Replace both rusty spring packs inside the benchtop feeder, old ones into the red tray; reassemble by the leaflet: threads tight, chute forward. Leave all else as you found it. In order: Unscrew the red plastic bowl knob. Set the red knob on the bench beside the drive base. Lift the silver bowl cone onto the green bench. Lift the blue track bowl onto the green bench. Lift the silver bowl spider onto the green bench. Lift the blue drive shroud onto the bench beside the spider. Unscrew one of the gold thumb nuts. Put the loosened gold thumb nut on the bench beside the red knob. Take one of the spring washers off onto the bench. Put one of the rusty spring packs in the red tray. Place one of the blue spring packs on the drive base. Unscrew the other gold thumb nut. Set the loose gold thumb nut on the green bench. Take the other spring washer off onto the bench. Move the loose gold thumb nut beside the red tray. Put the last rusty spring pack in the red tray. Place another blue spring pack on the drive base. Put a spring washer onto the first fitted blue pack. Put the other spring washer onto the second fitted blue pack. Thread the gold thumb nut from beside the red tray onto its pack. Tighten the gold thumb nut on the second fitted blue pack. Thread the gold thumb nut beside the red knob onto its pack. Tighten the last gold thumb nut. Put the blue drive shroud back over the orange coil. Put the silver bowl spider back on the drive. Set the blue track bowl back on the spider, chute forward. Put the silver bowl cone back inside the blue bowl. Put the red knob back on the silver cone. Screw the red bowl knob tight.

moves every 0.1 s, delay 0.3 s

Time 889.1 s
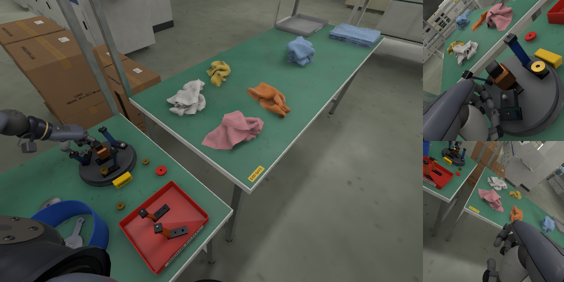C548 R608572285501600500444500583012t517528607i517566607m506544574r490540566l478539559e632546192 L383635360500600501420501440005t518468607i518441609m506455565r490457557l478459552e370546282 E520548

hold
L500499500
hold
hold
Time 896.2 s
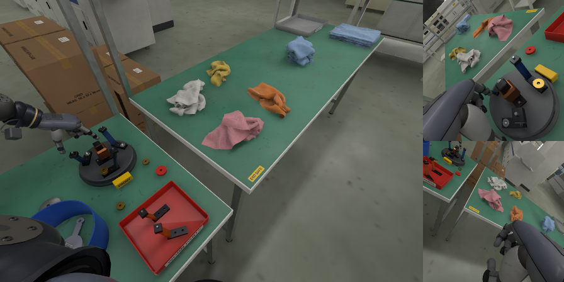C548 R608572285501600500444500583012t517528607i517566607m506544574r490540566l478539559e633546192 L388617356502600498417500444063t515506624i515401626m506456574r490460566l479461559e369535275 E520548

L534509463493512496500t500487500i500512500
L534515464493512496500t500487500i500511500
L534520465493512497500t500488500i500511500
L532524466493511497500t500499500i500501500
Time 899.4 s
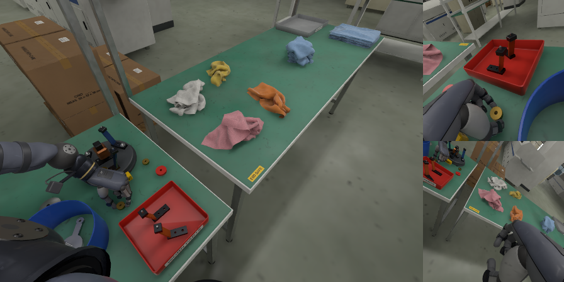C548 R608572285501600500444500583012t517528607i517566607m506544574r490540566l478539559e632546192 L425646315504595469401499485012t516472625i515434626m506457574r490460566l479461560e370546282 E520548

Lt501482494i503517494
Lt501485496i502513496m500500497r500500497
Lt500490498i501509498m500500497r500500497l501500497
Lt500492498i501507498m500500497r500500497
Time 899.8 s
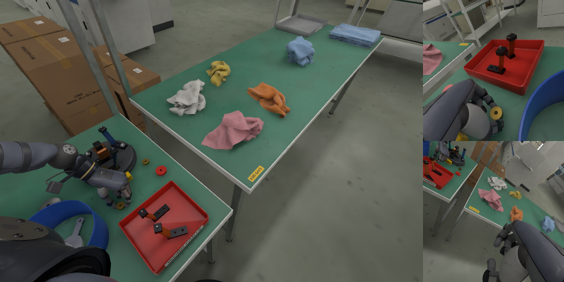C548 R608572285501600500444500583012t517528607i517566607m506544574r490540566l478539559e632546191 L425646315504595469401499485010t516471624i515436625m506456572r490460564l479461558e370546282 E520548

Lm500500497r500500497
Li501508498m500500497r500500497l500500498
Lm500500497
Lm500500497r500499498l500499498
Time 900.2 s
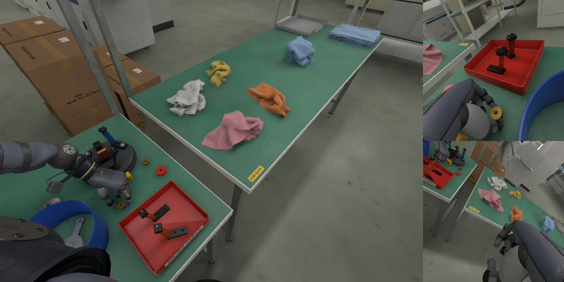C548 R608572285501600500444500583012t517528607i517566607m506544574r490540566l478539559e632546192 L425646315504595469401500485010t515471624i515435625m507456568r490460560l480461555e370546282 E520548

L500497500m500500497
L500490501
L498479503500499500500m500499499r499499499l500499499
L494469506500496500500
L488459512500491500500
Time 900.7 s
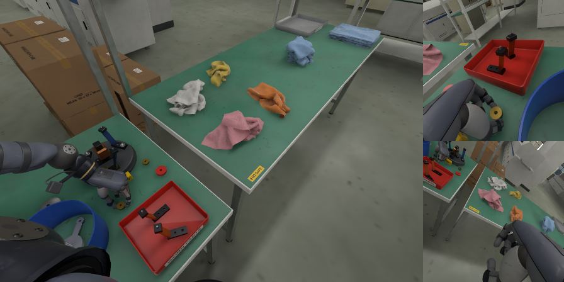C548 R608572285501600500444500583012t517528607i517566607m506544574r490540566l478539559e632546191 L425646315504595469401500485010t515471624i515435625m507456564r491459558l479460552e370545281 E520548

L480450521500486500500t501492498r500498499
L474447527500481499500
L470449531500478499500
L467452534500476500500t502491497i502510497m500500499l500499500e498487477
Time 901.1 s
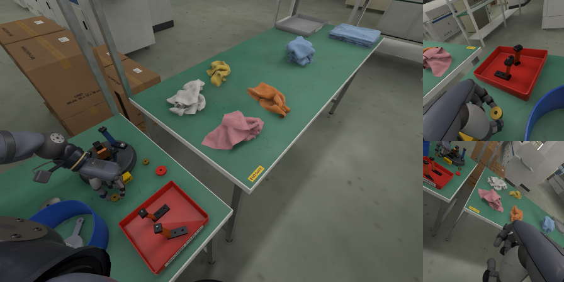C548 R608572285501600500444500583012t517528607i517566607m506544574r490540566l478539559e632546191 L421631319507595470403499476011t515471624i515435625m507455564r490459557l479459552e369533275 E520548

L464455536500474500500t502489497i502512497e496500479
L461462539500472500500t501491498i501510498l500499499e496505486
L458471542499470500500i501509498e497508494
L459489543500470500500t501490498i501511497e499508505
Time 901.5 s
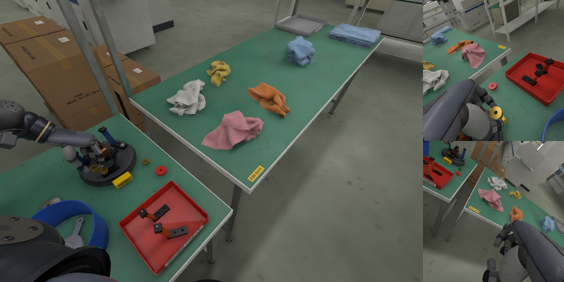C548 R608572285501600500444500583012t517528607i517566607m506544574r490540566l478539559e632546191 L408609333517595474416500445011t515471624i515435625m507455563r490457557l478458552e368527266 E520548

L461513541500471500500t501488497i502512496r500500499
L469536534500476500500t501486496i502514495
L479554522500484501500t502484495i503515495
L488559512500491501500t502482495i503516495
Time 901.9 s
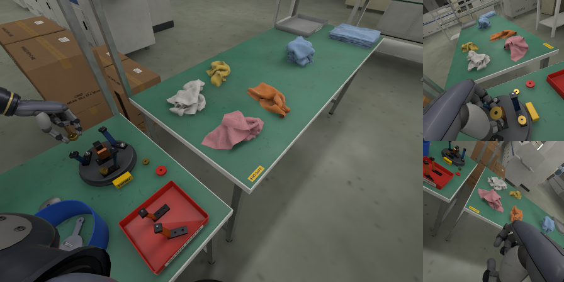C548 R608572285501600501444500583012t517528607i517566607m506544574r490540566l478539559e633546192 L391600352527595484448500415011t516471624i515436626m507455563r490457556l478458551e368530267 E520548

L495554505501496501500
L499539501
L501518500i502517495
L501504500500500501500
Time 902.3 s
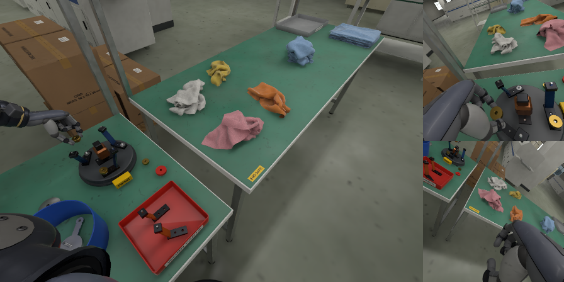C548 R608572285501600500444500583012t517528607i517566607m506544574r490540566l478539559e633546191 L383621360530595489467500406010t516470624i516436625m507455563r490457556l478458551e368540275 E520548

Lt502486496i502515495
Lt501492498i501510497
L499501499t502493498i501508497
L498504498t501493498i501508498l500501501
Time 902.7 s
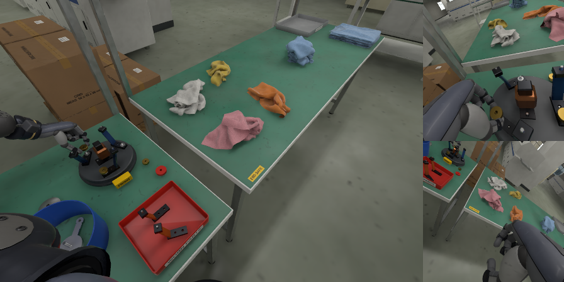C548 R608572285501600500444500583012t517528607i517566607m506544574r490540566l478539559e632546192 L383628361529595490468500405010t516470624i515436626m507455563r490457556l478458551e369542277 E520548

L499506498t501492498r500500501
L500506499m500500501
L500506499
L500506500
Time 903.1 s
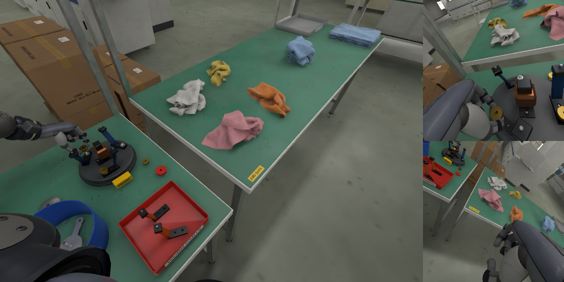C548 R608572285501600500444500583012t517528607i517566607m506544574r490540566l478539559e633546191 L383629360529595490468500405011t516471624i515436625m507455563r490457556l478458551e369543277 E520548

L500505500500503500500
L500503500500511500500
L500501500500517500500
L501501500500518500500
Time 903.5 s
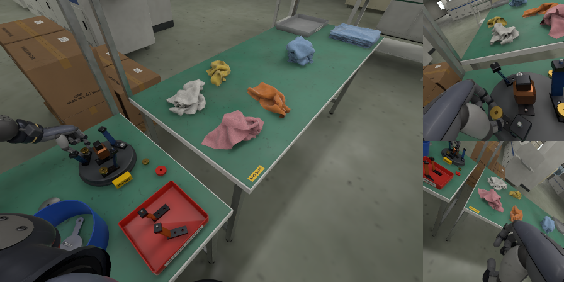C548 R608572285501600500444500583012t517528607i517566607m506544574r490540566l478539559e632546192 L383632360529595490467500406011t516471624i515435625m507455564r490457557l478459551e369544278 E520548

L501501500500518500500t500492498i501510497
L501500500500518500500t500490498i501511497
L501500501500518500500t500488497i502513496m500500499r499500499
L501500501500519501500t500487496i502515495
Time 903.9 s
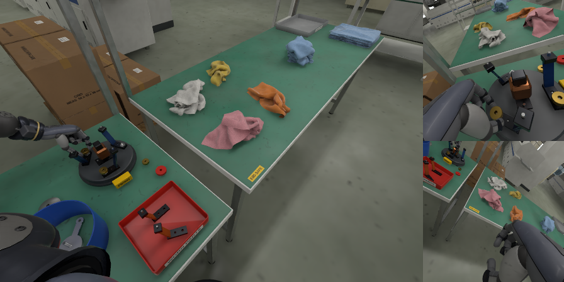C548 R608572285501600500444500583012t517528607i517566607m506544574r490540566l478539559e632546191 L383632360526595484446500416011t517471624i515435625m507455564r490457557l478459551e371550284 E520548

L501501501500519501500t500492498i501509498l500499499
L501500500499518500500t500493498
L501500500499518500500i501508498l501500500
L501501501500518500500t500491498i501511497
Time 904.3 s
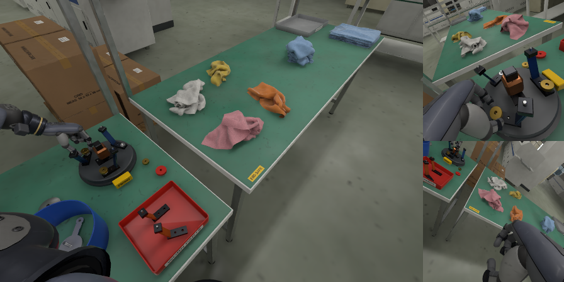C548 R608572285501600500444500583012t517528607i517566607m506544574r490540566l478539559e633546192 L383632360520595477425500434010t516470624i515436625m507455563r489457556l478459551e375556291 E520548

L500501501500514500500t500493499i501509498
L500500500500507500500t500491498i501510498
Lt500489497i502512497
Lt500490497i502510497
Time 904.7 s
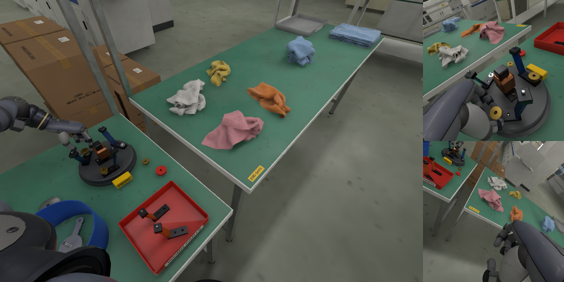C548 R608572285501600500444500583012t517528607i517566607m506544574r490540566l478539559e632546191 L383632360514595473410500455011t516471624i515435625m507455563r489457556l478458551e380562298 E520548

Lt499493498i501508498
Lt500497499i501504499
Lt500500501i500501500
L500499500t500501500i500499500
